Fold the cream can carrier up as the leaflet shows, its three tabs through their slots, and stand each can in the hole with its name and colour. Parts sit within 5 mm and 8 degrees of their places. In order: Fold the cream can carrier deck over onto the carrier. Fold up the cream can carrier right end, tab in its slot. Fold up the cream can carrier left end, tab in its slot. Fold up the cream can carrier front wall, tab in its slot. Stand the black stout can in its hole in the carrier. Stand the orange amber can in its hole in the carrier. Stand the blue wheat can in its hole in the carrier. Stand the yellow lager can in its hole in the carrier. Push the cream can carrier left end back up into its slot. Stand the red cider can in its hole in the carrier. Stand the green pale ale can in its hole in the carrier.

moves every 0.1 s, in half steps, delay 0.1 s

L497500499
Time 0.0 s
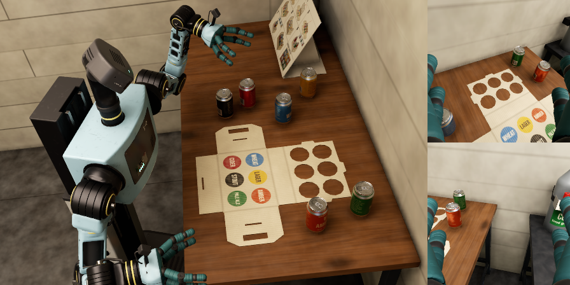C547 R465754395597507524524494403112t519434631i519566631m481566631r481434631e382812415 L499733573583529452453490412112t519566631i519434631m481434631r481566631e432790608

B503499506
R497500499 B511495521
L502500499 B520492536
B523491541
B518493532
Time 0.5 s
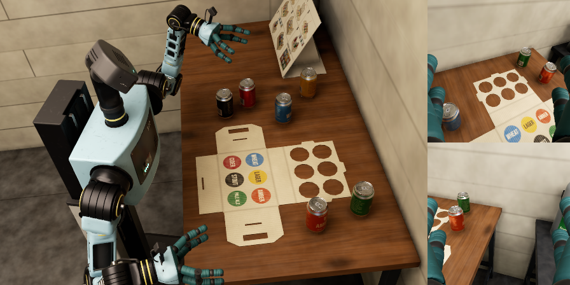C547 R477754397595507531531493405112t519434631i519566631m481566631r481434631e391812412 L498733577586529459460490409112t519566631i519434631m481434631r481566631e430790607

B509497516
hold
hold
R496498502
hold
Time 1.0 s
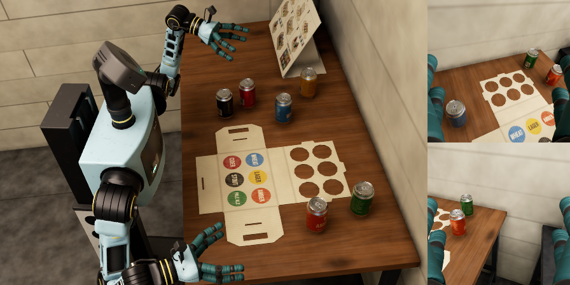C547 R485754399594507535535493407112t519434631i519566631m481566631r481434631e401812409 L498733580588529462464490407112t519566631i519434631m481434631r481566631e427790607

hold
hold
hold
hold
hold
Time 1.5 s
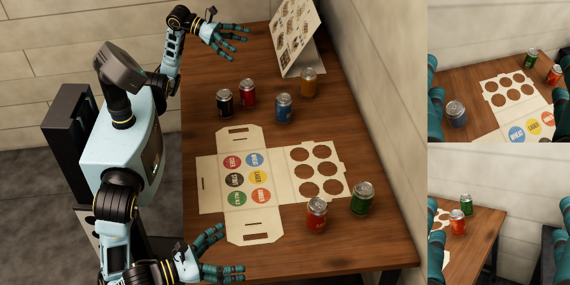C547 R485754398593507535535494407112t519434631i519566631m481566631r481434631e401812409 L498733579588529462464490407112t519566631i519434631m481434631r481566631e427790607

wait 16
R505504515496492502500t500506500i500494500m500494500r500506500 L502518504505506502500t500494500i500506500m500506500r500494500
R514510533492482506500t500512500i500488500m500488500r500512500 L504542509513512505500t500488500i500512500m500512500r500488500
R528516558486470511500t500512500 L509574518522522509500t500488500i500512500m500512500r500488500
R539522579479460517500t500511500i500489500m500489500r500511500 L514598524532530511500t500489500i500511500m500511500r500489500
R545526596476452519500t500511500i500489500m500489500r500511500 L519616524537536513500t500489500i500511500m500511500r500489500
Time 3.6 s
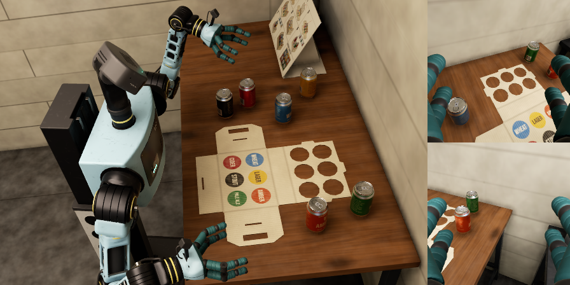C547 R487755403590511541542491410095t519445631i519556632m481556632r481444632e401811406 L499739581585533459459494409096t519556631i519444631m481444631r481557631e426792605

R546532609474448519500t500511495i500489498m500489498r500511498 L523622520540540514500t500489495i500511497m500511497r500489497
R549536619474446519500t500509493i500489493m500489493r500511493 L529622510541540516500t500489489i500511492m500511492r500489492
R550540625472446520500t500505500i500492500m500492500r500508500 L537618498541540516500t500483483i500514486m500514486r500486486
R551544631474448519500t500515497i500476498m500476498r500524498 L549612483541540516500t500486485i500516483m500516483r500484483
R549548636475452521500t500502500i500496500m500496500r500504500e594444445 L559606467541540516500t500489489i500513486m500513486r500487486
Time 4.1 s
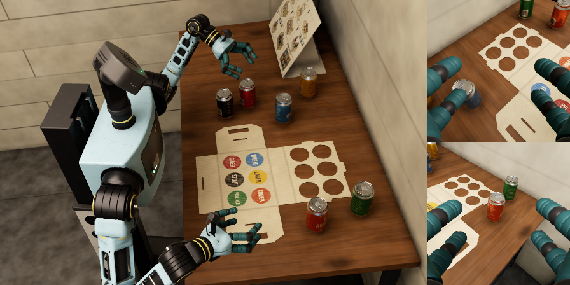C547 R497762425569530566572485432066t519459627i519541628m481541628r481459628e410803392 L504763584569552450436512424060t519537621i519460625m481460625r481540625e422795602

R546552640476456519500t500509496i500486496m500486496r500514496e607454468 L574596446543540515500t500497496i500509490m500509490r500491490
R545554643477458518500t500512496i500481492m500481492r500519492e617466494 L583586428542538513500t500498497i500503496m500503496r500497496
R542556644480462514500t500514496i500479493m500479493r500521493e619478520 L591572413539536512500i500502497m500502497r500498497
R538556642484466512500t500492500i500512501m500512501r500488501e615490540 L593558403534532510500t500496498i500505498m500505498r500495498
R531548623486472509500t500483500i500523500m500523500r500477500e597496548 L580546414529526508500t500499500i500501500m500501500r500499500
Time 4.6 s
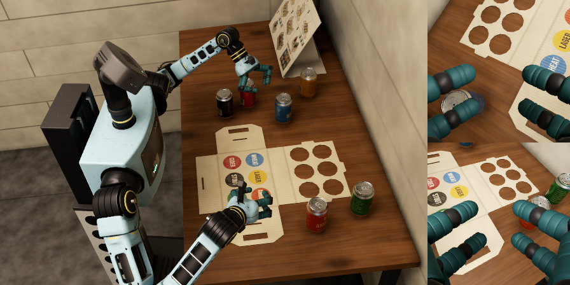C547 R506773453541549577591487460024t519476623i519517624m481517624r481483624e430795386 L519782573548573451416521449036t519526610i519474611m481474611r481526611e430785610

R524540604488478508500e580498550 L566534430523520506500i500499500m500499500r500501500e581376529
R518532587489482505500e566498548 L554526447518514505500t500501500i500498500m500498500r500502500e577428503
R519532584491482504500t500498500i500505499m500505499r500495499 L554524451517512503500t500501500e588502470
R524538600490480507500 L567528436520516504500
R532546620488476508500 L579530415522522505500
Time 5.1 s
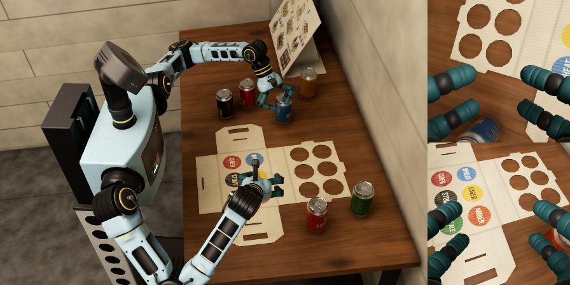C547 R512782474525558577597490476063t519460623i519539624m481539624r481461624e447794396 L533791559536583458408523467034t519525610i519474610m481474610r481526610e447766614

R536554638486472509500 L579526410522522505500
R537556644485470510500 L564518422520520504500
R535556645485470510500e579470622 L537508448
R531554641485472510500e569464627
R527546623487476506500
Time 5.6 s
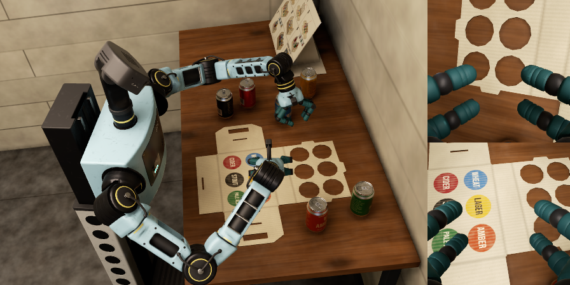C547 R519792500506566575600496495064t519460624i519540624m481540624r481460624e463791414 L547797545527590464404522483035t519525610i519475610m481475610r481525610e469775599

R519536598491482504500
R511522559495490503500 L500498496502500499500
R505510529
hold
hold
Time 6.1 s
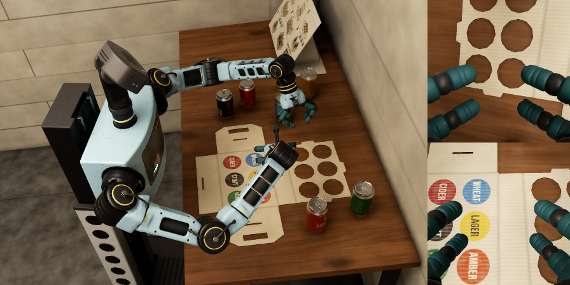C547 R523800518494571571600501508064t519460624i519540624m481540624r481460624e470785431 L547797544527590466404522484035t519525610i519475610m481475610r481525610e470775597

hold
hold
R497498499
L497498499
R496496497 L495496498
hold
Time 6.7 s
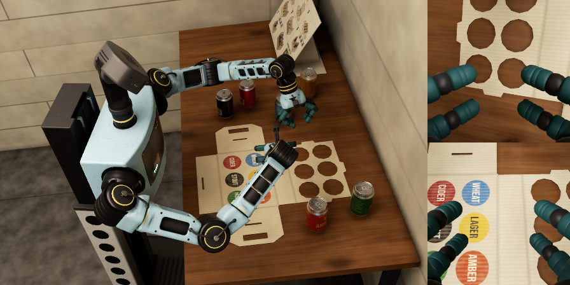C547 R523800518494571571600500508064t519460624i519540624m481540624r481460624e471785432 L547797544527590466404522484035t519525610i519475610m481475610r481525610e470775597

hold
R496498497
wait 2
R497502499 L499500498
R497520499 L504518500504500505500
R497544499 L510542502511502508500
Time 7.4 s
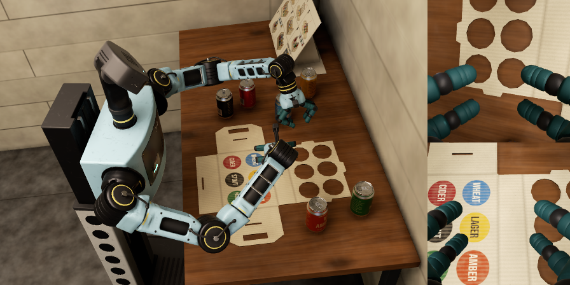C547 R523799518494571571600500508064t519460624i519540624m481540624r481460624e471785431 L547797544527590466404522484035t519525610i519475610m481475610r481525610e470775598

R497578499 L521574506520502515500
R499602498 L528598507527504518500
R497616499 L533614508530504521500
R497618499e473536513 L536622509533504522500
R497602499 L534624510536504523500
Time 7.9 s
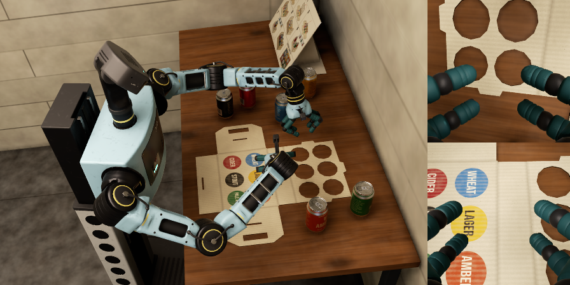C547 R523814518494571571600501508064t519460624i519540624m481540624r481460624e467789431 L551811545517596477402514488035t519525610i519475610m481475610r481525610e475777591

R497580499 L534618510535504521500
R496558497499500498500 L527600509528504517500
R497542499 L521578506522502514500
R497532499 L511556504515502508500
R497528499 L505542502
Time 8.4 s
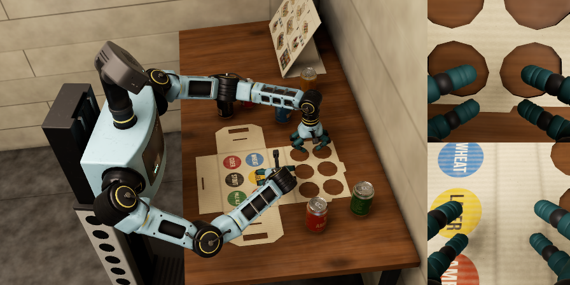C547 R523830518494571571600500508064t519460624i519540624m481540624r481460624e464794434 L558834548502600495400501492035t519525610i519475610m481475610r481525610e484777576

L500532500
L500528500504500498500t500496499i500504499m500504499r500496499
R496510497 L499520498
L500512500t500496499i500504499m500504499r500496499
Rr500499500 L499506498t500495500i500505500m500505500r500495500
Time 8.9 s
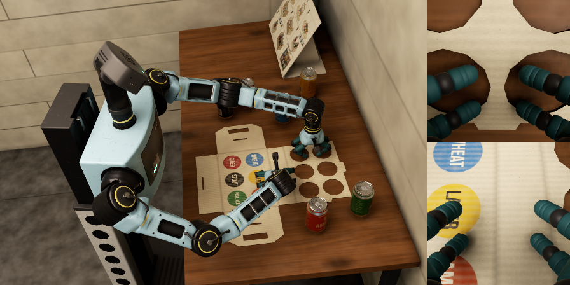C547 R523833518495571571600500508064t519460624i519540624m481540624r481461623e464794434 L558841548500600500400500492030t519523609i519477609m481477609r481523609e486778571

Rr500498501 Lt500495500i500505500m500505500r500495500
Lt500495500i500505500m500505500
Lt500495500i500505500m500505500r500495500
Lt500500501i500500501m500499500r500496500
Rr500497501 Lt500498499i500504498m500504498r500496498
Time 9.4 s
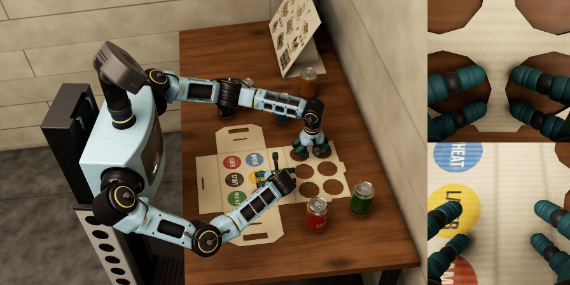C547 R522833518495571571600500508064t519460624i519540624m481540623r481461623e464794434 L559841548500600500400500493019t519517609i519482609m481481609r481518609e486778571

Lt500493494i500512492m500512492r500489492
Rm500499501 Lt500489491i500518486m500519486r500483486
Rr500496501 Lt500487490i500520484m500520484r500481485
Li500519485
hold
Rr500496501 L500502500
L500494500500500496500
L497482499500500487500
Rr500495501 L496468500502500477500e472516552
